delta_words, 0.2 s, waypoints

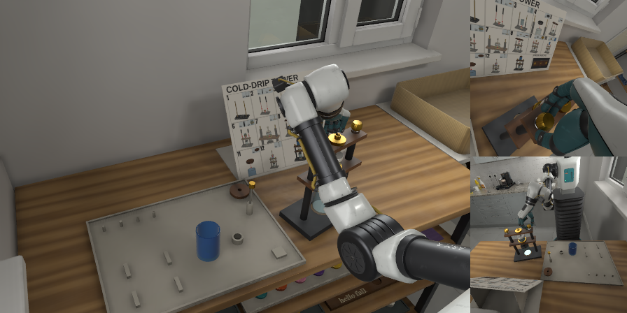R 219 548 807, 0 100 -1, 42 1 91, 28, tips 15 25 124, 24 67 125, 7 67 125, -10 42 56, -22 41 51. Base. Camera 825, 2 60 80, 100 -4 0

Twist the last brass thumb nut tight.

R right 1 ccw 30 open 7t500497500i499504500m500505500r500497505l501497504 B500500500
